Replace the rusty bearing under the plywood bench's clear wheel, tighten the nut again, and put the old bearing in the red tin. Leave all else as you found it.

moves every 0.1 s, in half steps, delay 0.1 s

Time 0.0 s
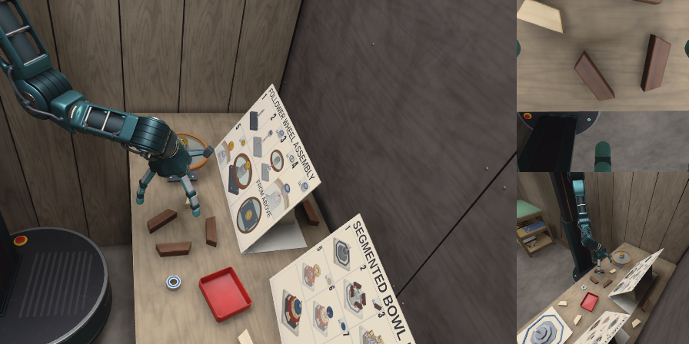C542 R475690423513599497478500403148t500416653i573542653m427542653e403636433

hold
R495494513504496496500t500506500i495497500m505497500
R492486533509492487500t500512500i490494500m510494500
R486476556513486478500t500511500i490494500m510494500
R478468578515480472500t500509500i491495500m509495500
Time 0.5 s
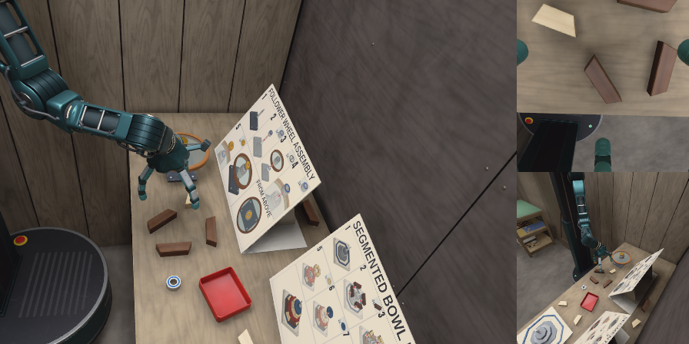C542 R474688430522598504484507402130t500426653i564537653m436537653e397638436

R472458592515474468500t500506500i491495500m509495500
R470452602514470466500t500505500i491495500m509495500
R467448608513468467500t500505500i491495500m509495500
R465448609508466467500t500507500i491495500m509495500
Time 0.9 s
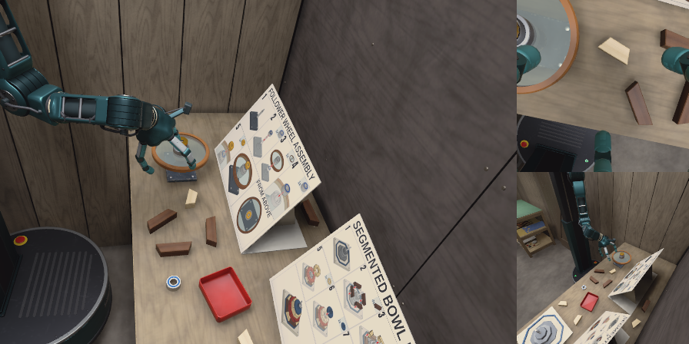C542 R468677452542589519508518402110t500434653i554531653m446531653e384643443

R461452606505464469500t500508500i490495500m509495500
R460454607500462469500t500508500i490494500m510494500
R458456608498462470500t500508500i490494500m510494500
R456460609496460469500t500508500i490494500m510494500
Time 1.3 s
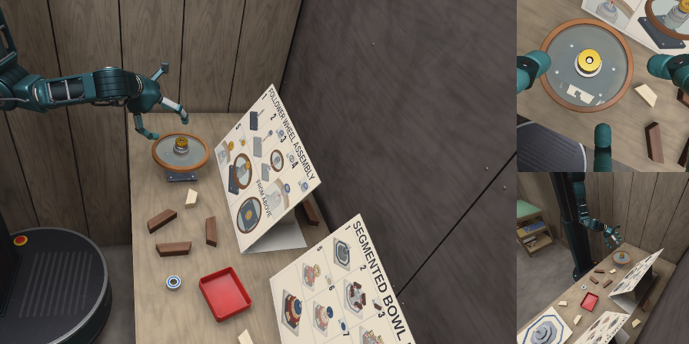C542 R460667476555577532538512408086t500443653i542524653m458524653e373645447

R453466608493460468500t500508500i491495500m509495500
R451470609491458469500t500508500i495497500m505497500
R452474602489460470500t500511500i497498500m504498500
R458480590490464471500t500501499i498499499m502499499
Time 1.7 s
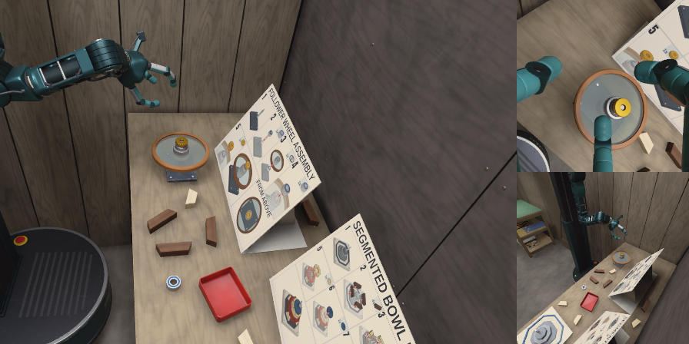C542 R450659499560567544564493423067t500454653i535520653m465520653e367645448

R465486573492470475500t500509498i486492496m514492496
R473490554493478481500t500503500i499500500m501500500
R483494533496488488500t500505501
Rt500502500i501501500m499501500
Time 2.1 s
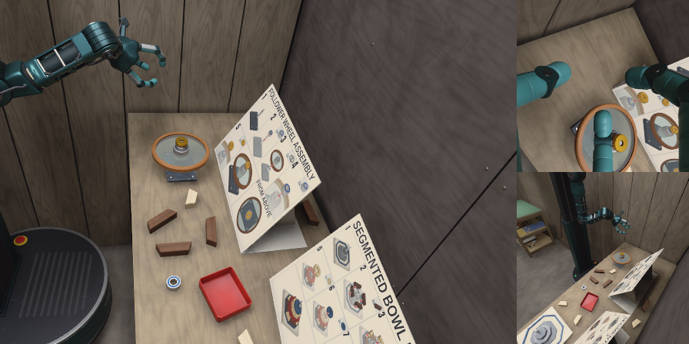C542 R444657512562560550573479435057t500460652i530517652m470517652e366645447

R500500500500498500500t500502500i503502500m497502500
Ri502501500m498501500
hold
hold
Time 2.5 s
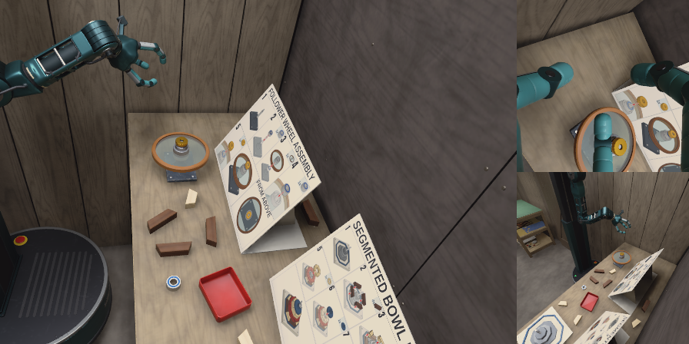C542 R444657512561560551574479436059t500462652i533519652m467519652e366645447

B500500498
B500500492
B501500483
R500500500 B501500475
R502500499 B501500467
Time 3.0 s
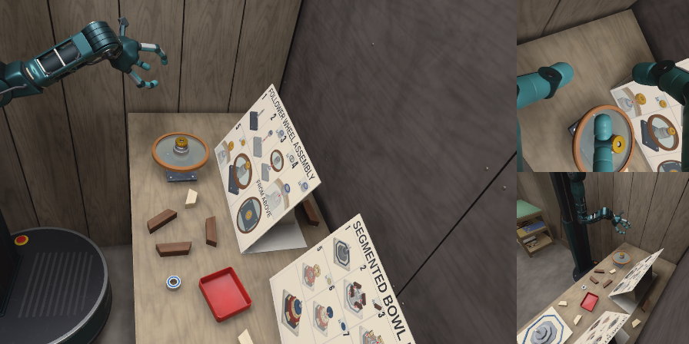C542 R446657509563560549572479433059t500462652i533519652m467519652e366645447

B502500460
B502500452
B502500446
B502500440
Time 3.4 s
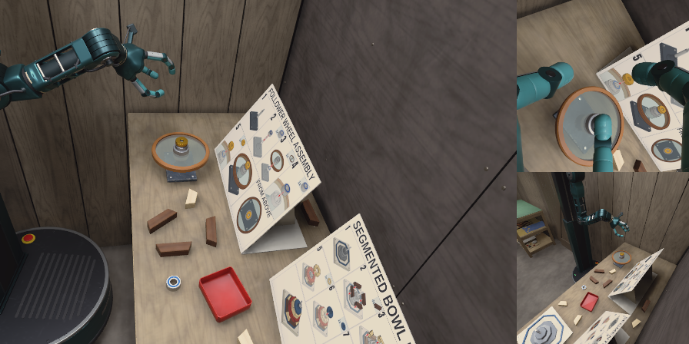C542 R455657496569560541563479425059t500462652i533519652m467519652e367645444

B503500435
R501500497 B503500430
B503500425
B503500422
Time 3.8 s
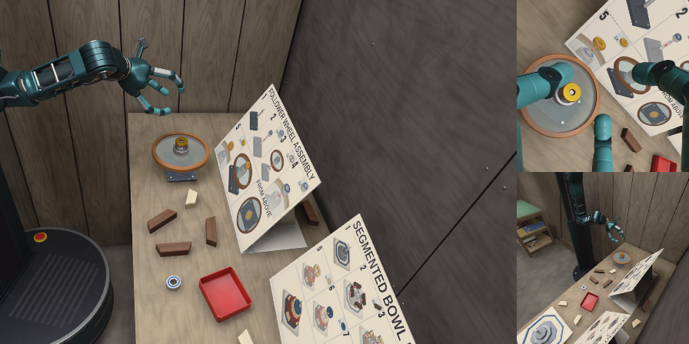C542 R464657473575560526546479414059t500462652i533519652m467519652e368645440

B503500420
B504500417
B504500416
B504500416
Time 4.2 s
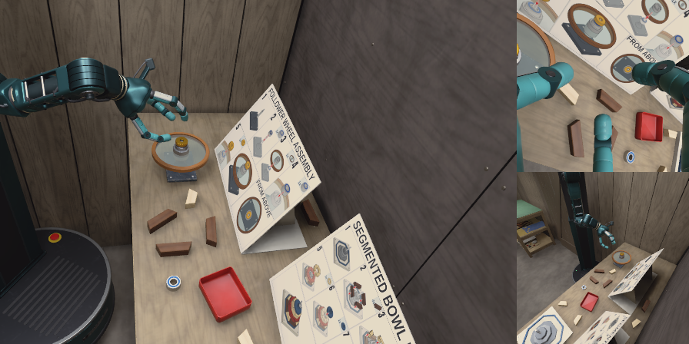C542 R469657444579560507524479405059t500462652i533519652m467519652e368645435

B503500416
B503500417
B503500419
B503500422
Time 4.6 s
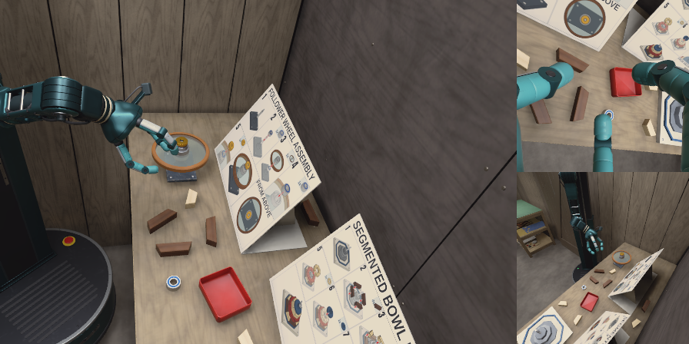C542 R466657414579560487500479402059t500462652i533519652m467519652e366645431

B503500426
B503500430
B503500436
B503500442
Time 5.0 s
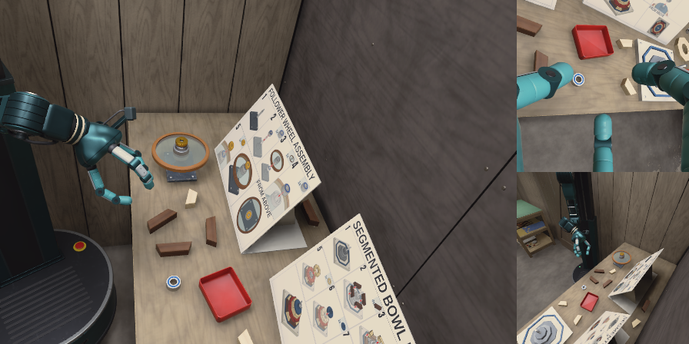C542 R458657389574560471479479404059t500462652i533519652m467519652e364645427

B503500448
B502500454
R501500502 B501500462
B501500470
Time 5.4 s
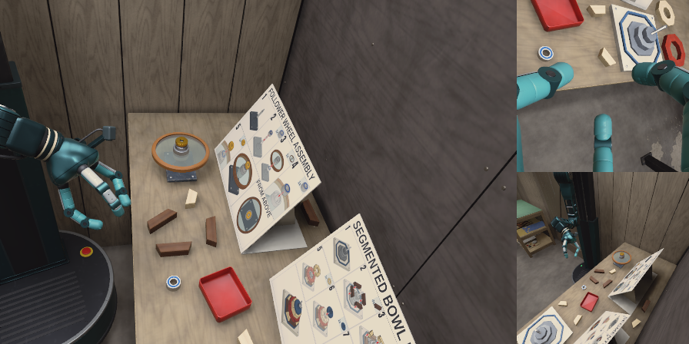C542 R449657373569560460465479409059t500462652i533519652m467519652e362645425

B501500478
B501500486
R501500502
B508500509
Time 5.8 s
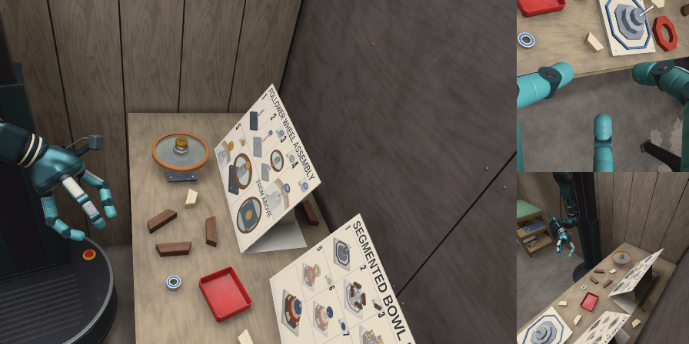C542 R445657368566560456459479411059t500462652i533519652m467519652e362645424

B522501527
B535501543
R509504491 B541502550
B539502548
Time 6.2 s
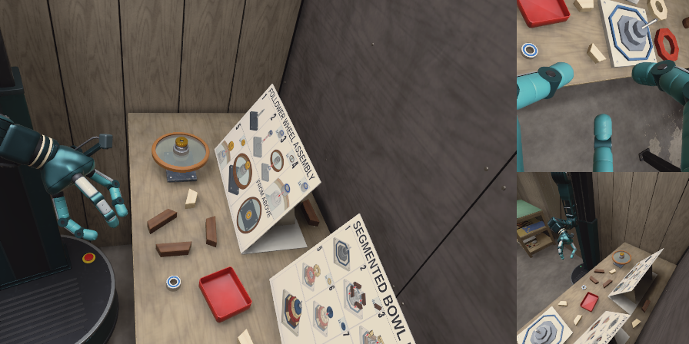C542 R456656368570560462467479408059t500462652i533519652m467519652e370645414

R504502498 B530501536
B515500516
R489494510
hold
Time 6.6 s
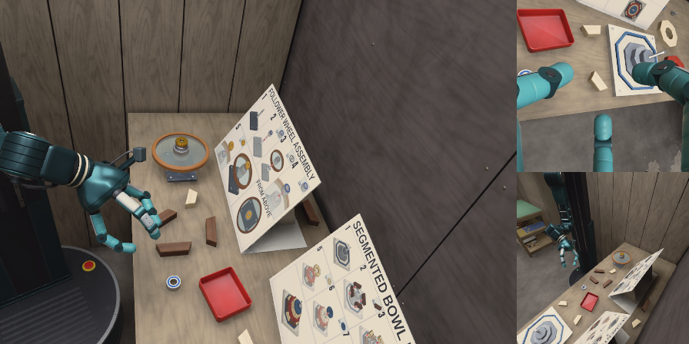C542 R469658367573561468476480405059t500462652i533519652m467519652e375645408

hold
hold
R508504494
hold
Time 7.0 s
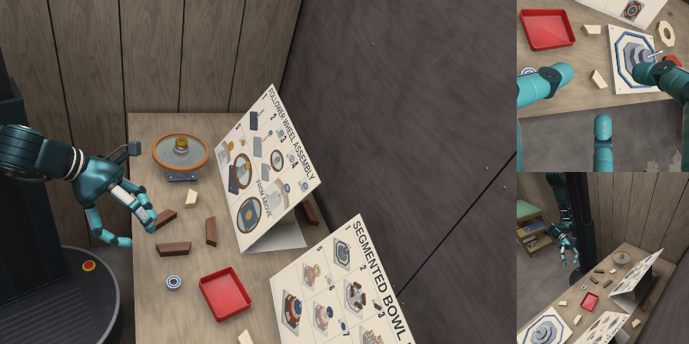C542 R467657368573560468476479405059t500462652i533519652m467519652e375645408

hold
hold
hold
hold
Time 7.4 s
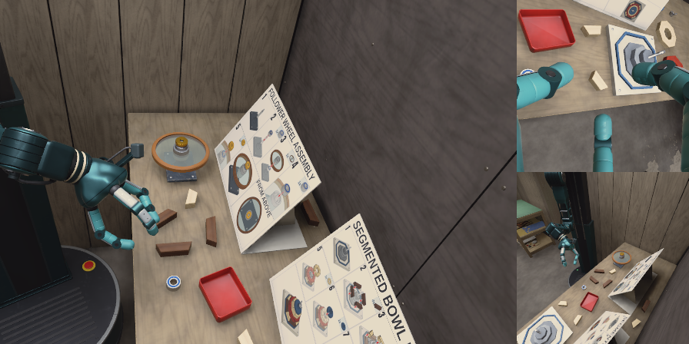C542 R468657368573560468476479405059t500462652i533519652m467519652e375645408

R503492496e500492500
R502478499e500478500
R500468500e500468500
R499472503e498470501
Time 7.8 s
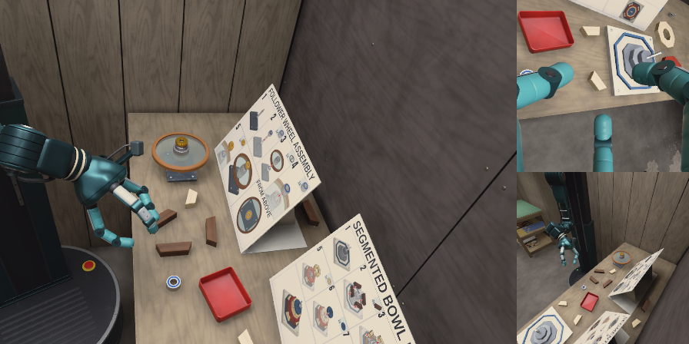C542 R468654367573560468476479405059t500462652i533519652m467519652e375641408

R498486501e498484501
hold
hold
hold
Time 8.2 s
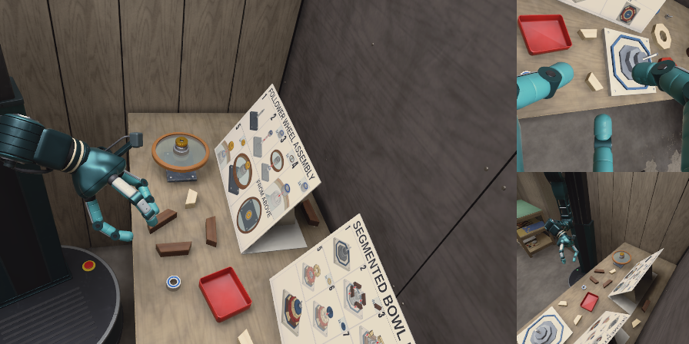C542 R468651368573560468476479405059t500462652i533519652m467519652e375639408

hold
R508500521505504497500t500502500i499499500m501499500
R519504542512506496500t500504499i496497499m504497499
R527510567518510496500t500502500i499499500m501499500
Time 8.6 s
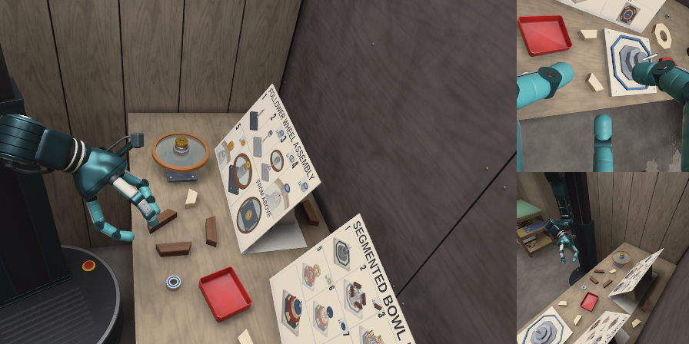C542 R469651370573560468474482405058t500463652i533519652m468519652e374639409

R530514583523512497500t500504499i495497499m505497499
R529518599529510499500t500499501i501500501m499501501
R526524610532508502500
R521530615532508506500
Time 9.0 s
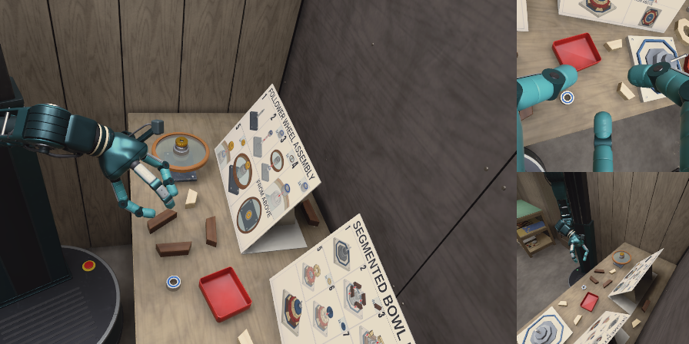C542 R476655389571565474466499406052t500465652i530517652m470517652e370639410

R519532614532504511500
R516534613530502516500
R516538613528500520500
R511540613524500526500
